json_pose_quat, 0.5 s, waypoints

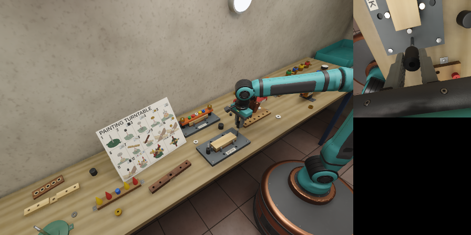R -21 504 118, 0 0 -100, 61 79 0, 23. Base. Camera -840 478 840, 69 34 -64, 36 -93 -11
{"arm": {"position": [-0.021, 0.504, 0.118], "rotation": [0.001, -0.323, -0.946, 0.000], "gripper": 0.023}, "base": [0.000, 0.000, 0.000]}

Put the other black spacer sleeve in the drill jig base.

{"arm": {"position": [-0.021, 0.505, 0.057], "gripper": 0.000}}
